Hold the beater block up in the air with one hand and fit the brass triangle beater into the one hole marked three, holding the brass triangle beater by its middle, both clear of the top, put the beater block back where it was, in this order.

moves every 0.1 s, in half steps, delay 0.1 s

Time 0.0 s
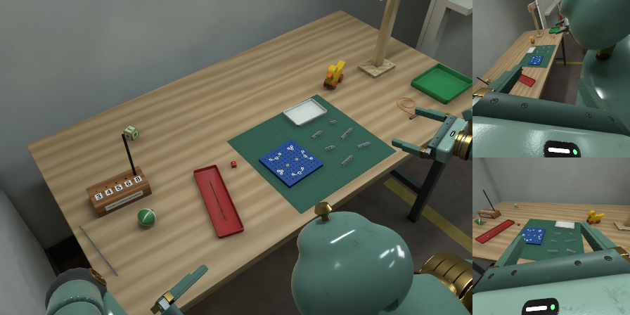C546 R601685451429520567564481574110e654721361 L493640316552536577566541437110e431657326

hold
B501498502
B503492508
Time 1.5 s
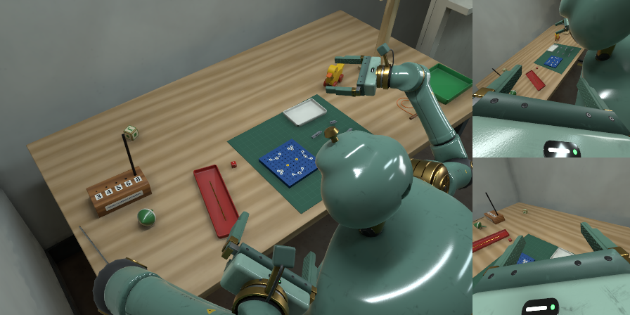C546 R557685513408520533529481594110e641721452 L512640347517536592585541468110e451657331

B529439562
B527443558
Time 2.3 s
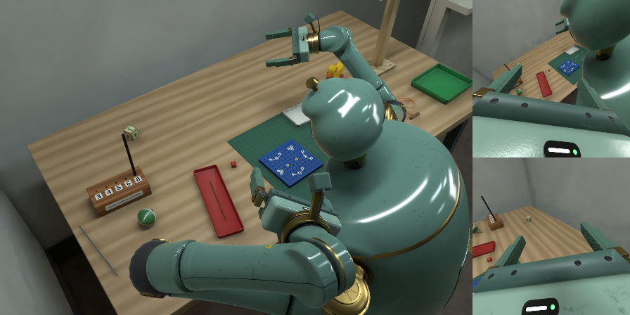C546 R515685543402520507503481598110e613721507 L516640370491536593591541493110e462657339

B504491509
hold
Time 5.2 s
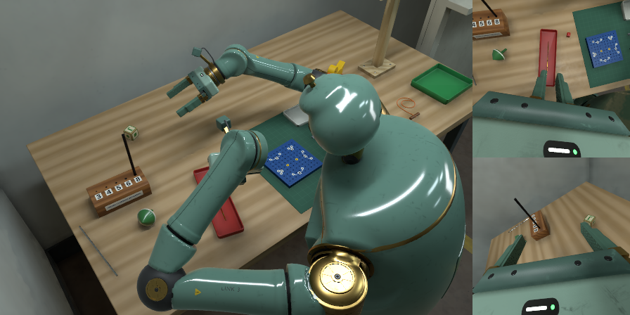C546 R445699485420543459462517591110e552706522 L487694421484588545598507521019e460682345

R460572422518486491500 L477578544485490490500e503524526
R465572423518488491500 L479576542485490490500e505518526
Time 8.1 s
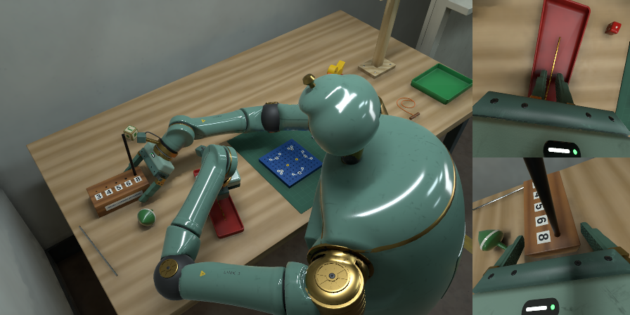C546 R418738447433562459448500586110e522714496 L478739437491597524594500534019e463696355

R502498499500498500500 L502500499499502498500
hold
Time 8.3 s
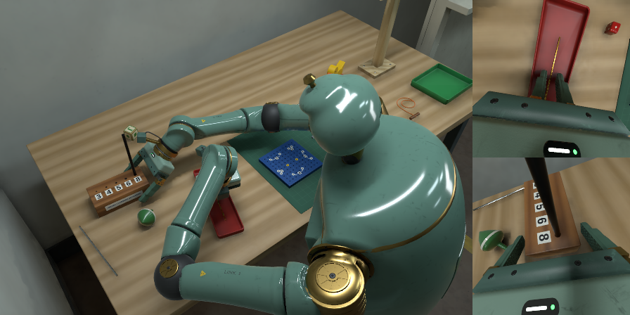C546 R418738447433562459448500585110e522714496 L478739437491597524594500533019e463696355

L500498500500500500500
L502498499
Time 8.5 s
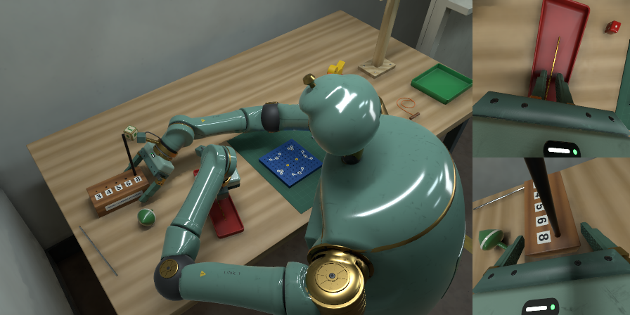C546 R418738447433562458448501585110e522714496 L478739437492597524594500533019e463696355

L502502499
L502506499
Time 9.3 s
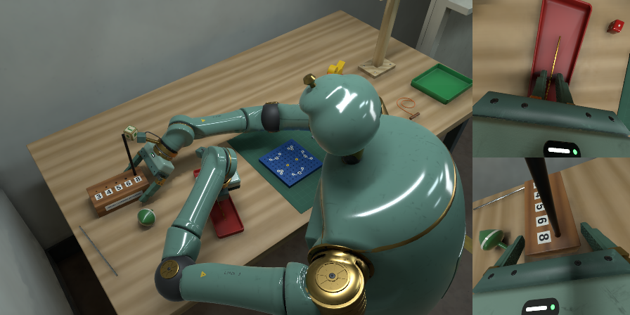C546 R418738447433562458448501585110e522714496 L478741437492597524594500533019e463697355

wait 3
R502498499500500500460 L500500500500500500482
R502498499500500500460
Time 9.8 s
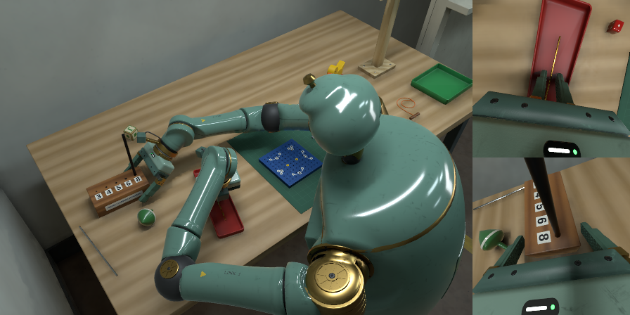C546 R418738447433562458448501585105e522714496 L478741437492597524594500533018e463697355

R500498500500500500460 L502498499
R499500498500500500490
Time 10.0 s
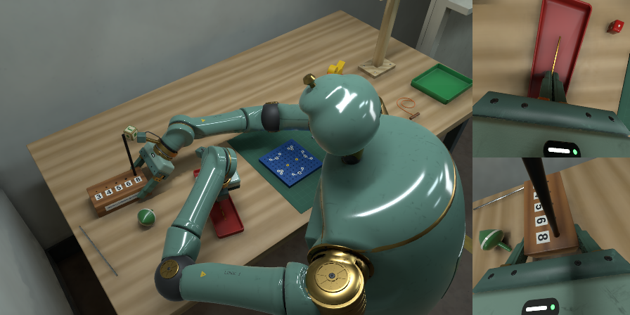C546 R418737447433561459448500585080e522714496 L478741437492597524594500533002e463697355

R499500498500500500490
R501500498500500500490
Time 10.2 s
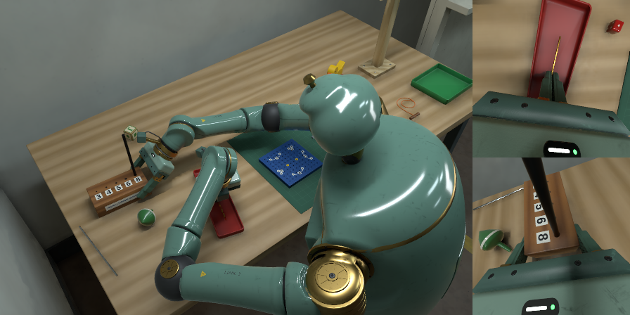C546 R418737447433561459448500585080e522714496 L478741437492597524594500533002e463697355

hold
hold
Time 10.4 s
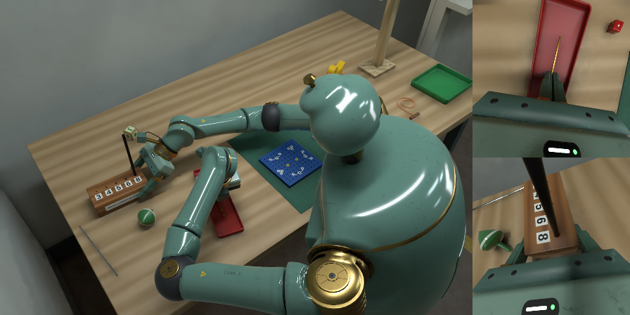C546 R418737447432561459448500585080e522714496 L478741437492597524594500533002e463697355

hold
hold
R502490499 L500480500
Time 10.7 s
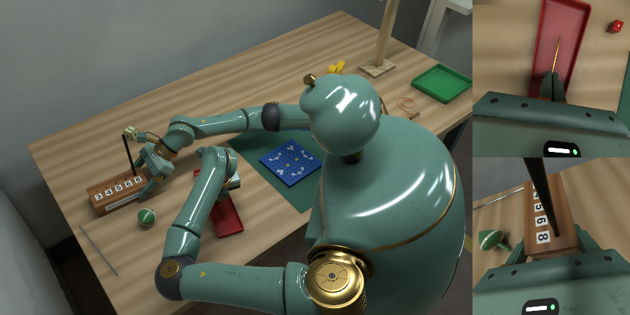C546 R418737447432561459448500586080e522714496 L478741437492597524594500533002e463697355

R502478499 L501460498
R502464499 L501438498
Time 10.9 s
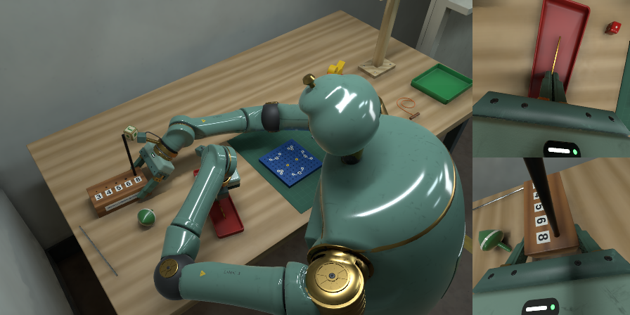C546 R418737447433562459448500585080e521714496 L478737437492597524594500533002e463694355

R501452498499498502500 L501426498502500499500
R504446499499496502500 L488416495511502501500
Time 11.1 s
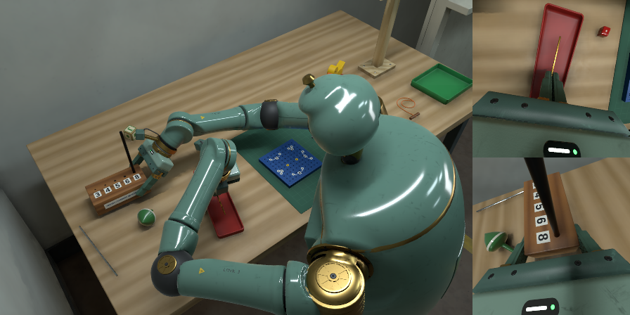C546 R418732446434562459447500585080e520711497 L478729437492596525594499534002e462690356

R506442500499492502500 L471410488520504503500
R513448500499488502500 L455418480532508503500
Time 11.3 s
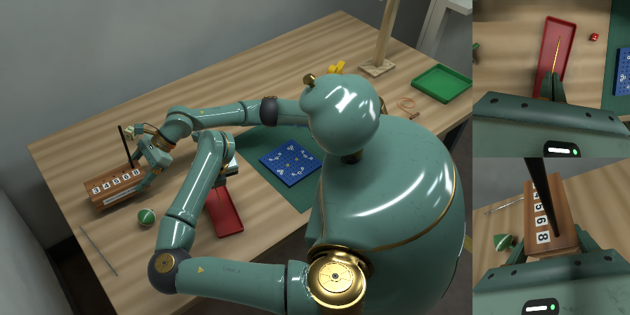C546 R419727447435562457445501584080e520708498 L475720436491594532595498532002e461686352

R517456501499482502500 L445430475543510504500
R517466501499480502500 L433440472550510506500
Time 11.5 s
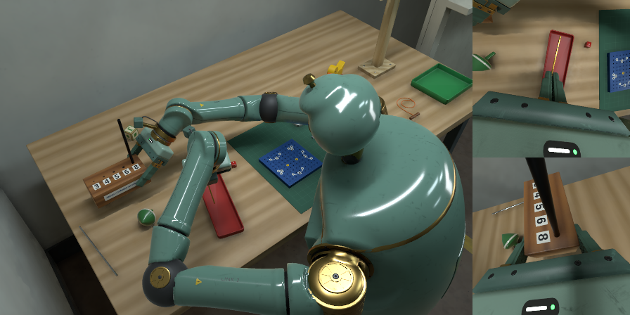C546 R420722447438562453440501580080e520706499 L469712434491589546596495528002e460688342

R516472499499480502500 L429442471554512505500e513568400
R519476501499480502500 L429444471558514506500
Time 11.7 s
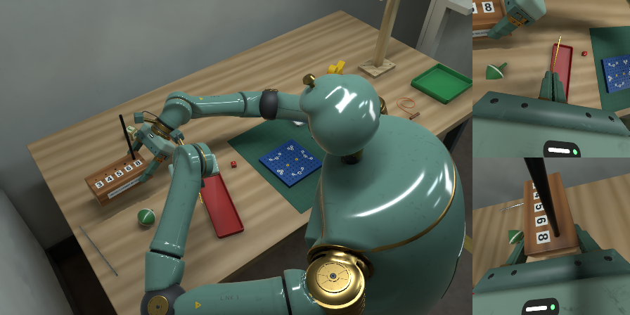C546 R422720447441562448434501575080e520704500 L462706430492578562597492523002e461694332

R521478500499478502500 L431446470558512506500
R519482501499478502500 L433444470558512506500
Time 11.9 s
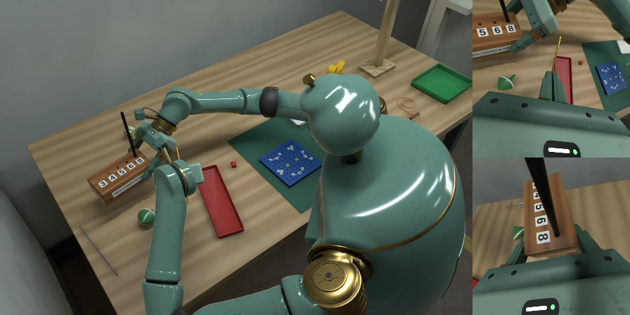C546 R424718447446562443428501569080e520703501 L454700427493564577598491516002e464702323

R519482501499480502500 L430442468558512506500
R519482501499480502500 L430442466558512506500
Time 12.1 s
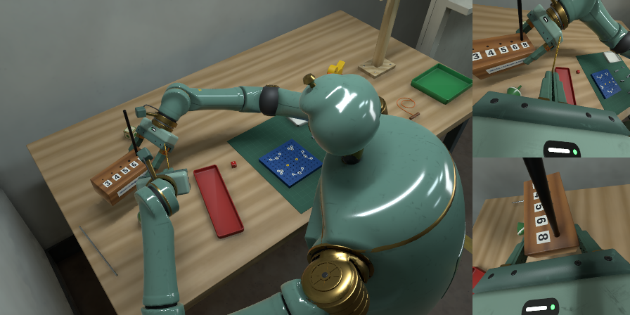C546 R426717447450562439423500563080e520702502 L447694424496546588599490510002e468708318

R520482503500480500500 L431442464558512506500
R520482503500480500500 L431440462560512505500
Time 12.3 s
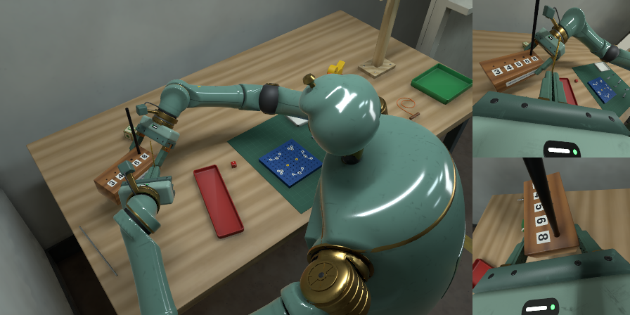C546 R428715447455562435418500557080e520700502 L440688420499528596600492503002e471713316

R520482503499480502500 L430440460560512505500
R520482503499478502500 L433444463556512507500
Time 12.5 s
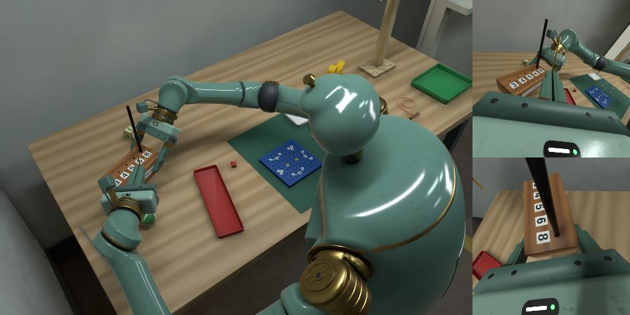C546 R430714447460562432414500551080e519699502 L433682416503507600600494497002e473718318

R520482503498478501500 L438452474552510506500
R519482501498480501500 L450468500543508504500
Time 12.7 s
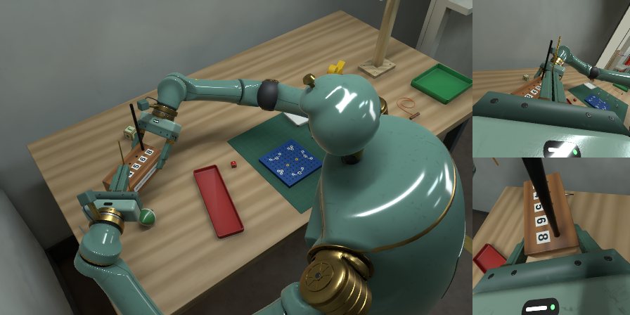C546 R432712448466562429410500543080e519697502 L426676413507489599600497493002e473720323

R519484501498482501500 L466486525534506501500
R513488500 L486504546519504501500
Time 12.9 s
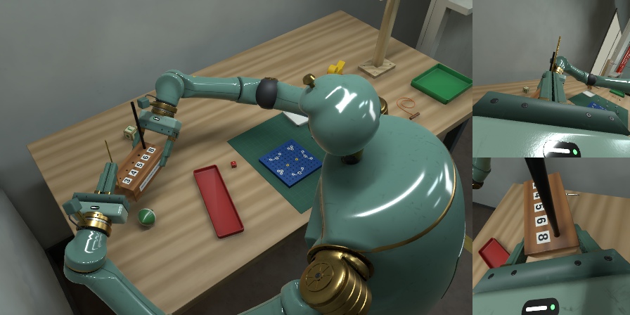C546 R433711448471562427407500537080e518695502 L422675415510477597599500490002e472721330

R506492500498496501500 L501518554
L508520548
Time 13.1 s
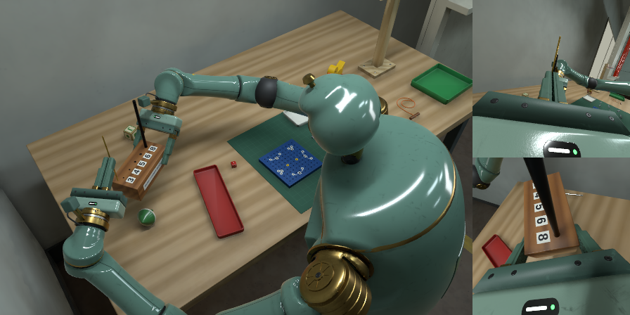C546 R434711448473562426406500535080e518695502 L421676420511474596599500489002e472722335

L507516538
L504508522
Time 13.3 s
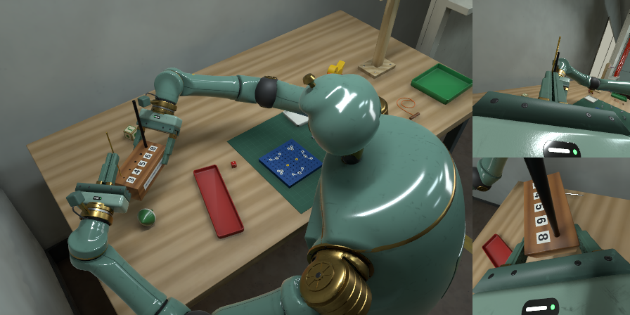C546 R434711448473562426406501535080e518695502 L422679425511474596599500489002e472722337

hold
hold
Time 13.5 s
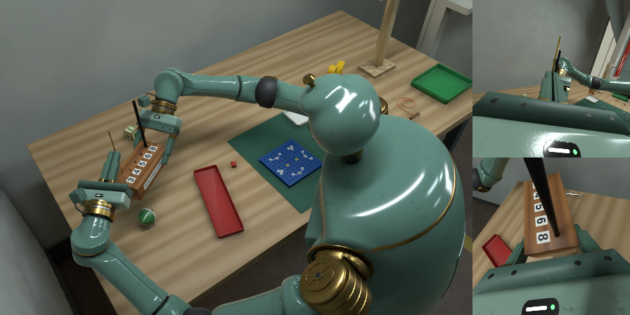C546 R434711448473562426406501535080e518695502 L422679426510474596599500489002e472722338

hold
hold
hold
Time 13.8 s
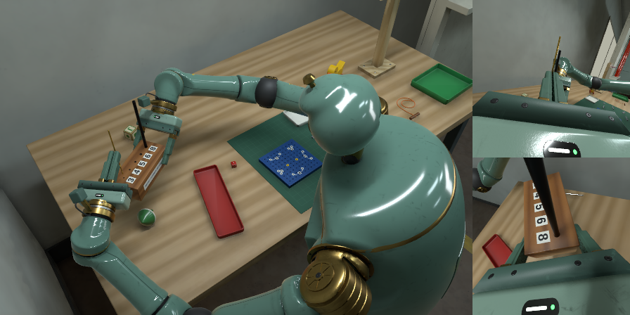C546 R434711448473562426406501535080e518695502 L422679426510474596599500489002e472722338

L504498499
hold
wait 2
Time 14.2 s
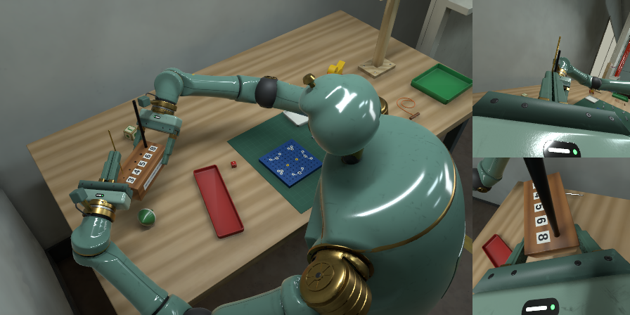C546 R434711448473562426406501535080e518695502 L422679426510474596599500489002e472723338

L501506502
L499514504499500498500
L497518505
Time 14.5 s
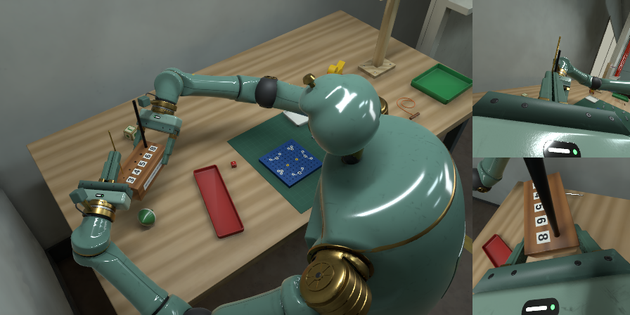C546 R434711448473562426406501535080e518695502 L422680426510474596599500489002e473723338

L497518505499500498500
hold
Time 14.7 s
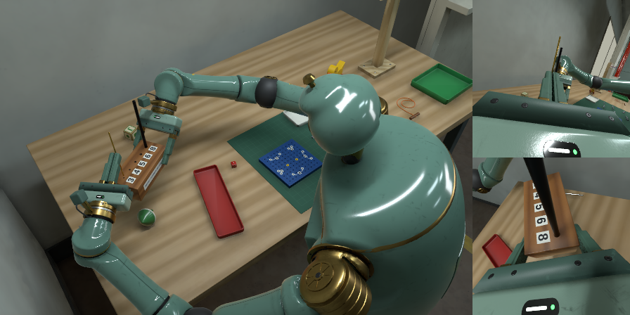C546 R434711448473562426406501535080e518695502 L421682426510474596599499489002e473723339

L502502501
hold
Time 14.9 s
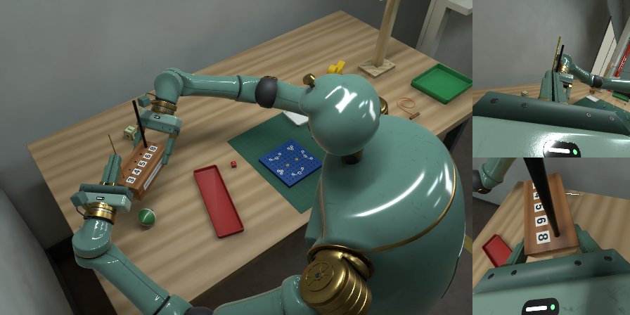C546 R434711448473562426406501535080e518695502 L421683427510474596599498489002e473724339

L502498499
hold
hold
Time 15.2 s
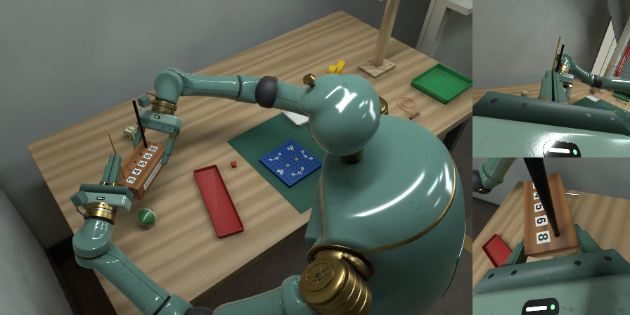C546 R434711448473562426406501535080e518695502 L421683427510474596599498489002e473724339

hold
L502498499
L502500499
L502502499
L502504499
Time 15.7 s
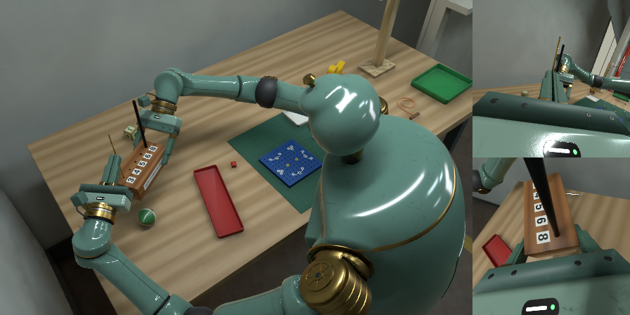C546 R434711448473562426406501535080e518695502 L421684427510474596599498489002e473724339

hold
hold
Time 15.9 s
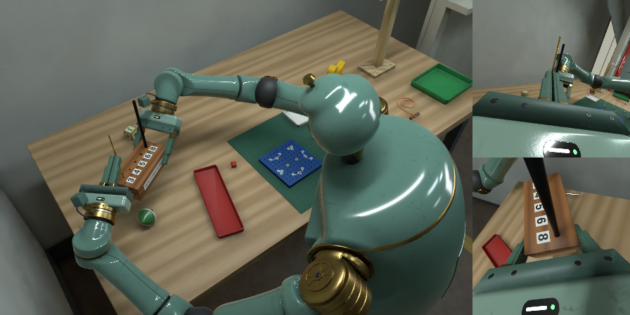C546 R434711448473562426406501535080e518695502 L421684427510474596599498489002e473724339

hold
L502500499
L502504499
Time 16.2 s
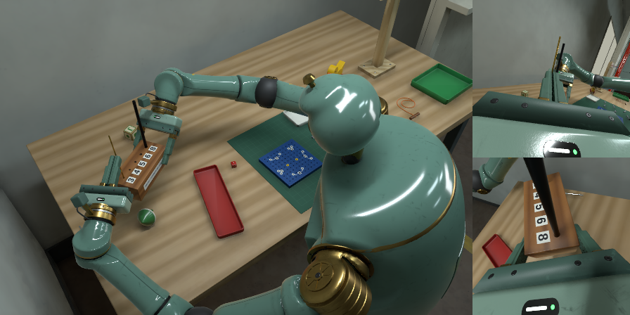C546 R434711448473562426406501535080e518695502 L421684427510474596599498489002e473724339

L502506499
L504506499
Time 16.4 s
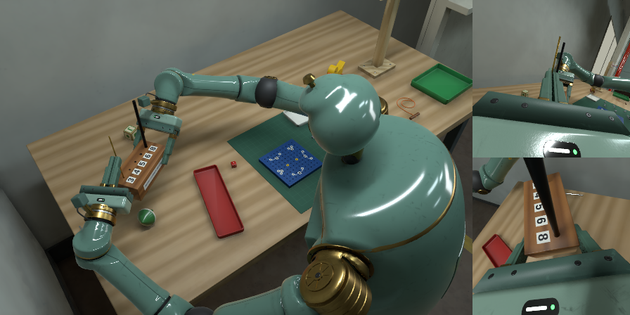C546 R434711448473562426406501535080e518695502 L421686427510474596599498489002e474724339

L504508499
L502510499
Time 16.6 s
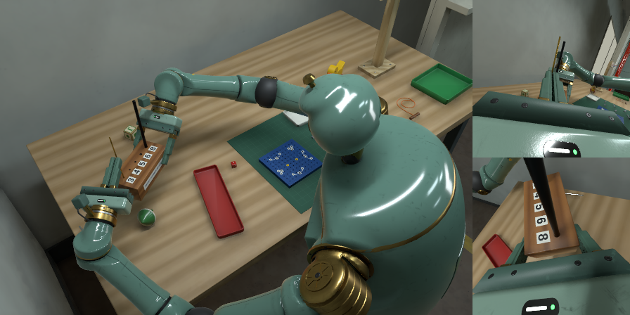C546 R434711448473562426406501535080e518695502 L421687427510474596599498489002e474725339

L502510499e506508505
L502510499e506508505
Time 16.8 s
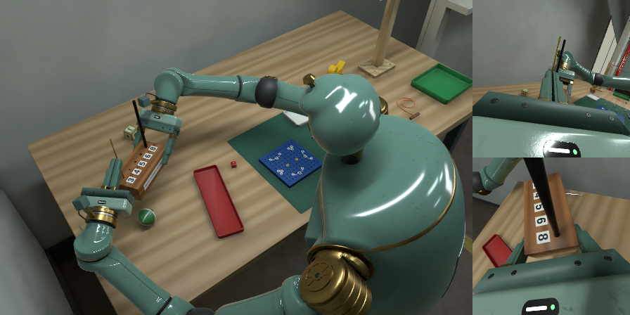C546 R434711448473562426406501535080e518695502 L421688427510474596599499489002e474725339

L502508499e505506503
L502508499
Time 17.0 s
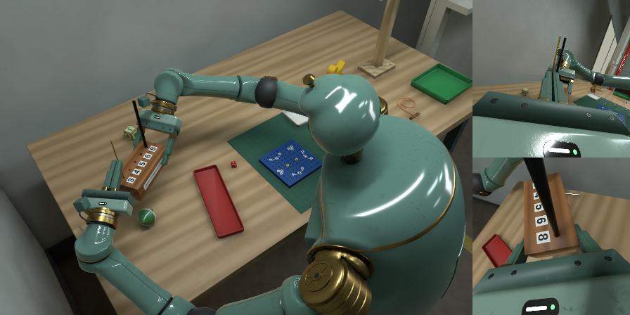C546 R434711448473562426406501535080e518695502 L421689427510474596599498489002e475726340

L502508499
L502508499
